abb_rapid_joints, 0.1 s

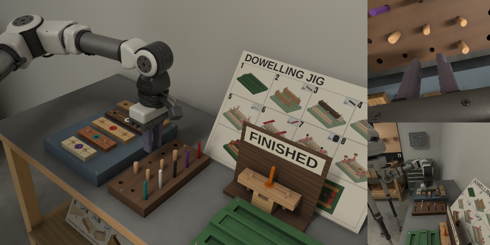R joints -23 103 82 112 75 93 6, 609 -253 56, -1 1 -100, -99 11 1, 23. Torso joints 580. Base. Camera 44 -669 571, 73 43 -54, 53 -84 5
MoveAbsJ [-23.0,102.7,82.4,111.8,75.0,92.7,6.4], vmax, fine, tool0;
g_MoveTo 23.0;
Set_torso [580.3];
Set_base [0.0,0.0,0.0];

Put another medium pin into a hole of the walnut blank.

MoveAbsJ [-18.4,103.1,83.1,109.6,75.1,92.1,4.2], vmax, fine, tool0;
Set_base [0.0,0.1,0.0];
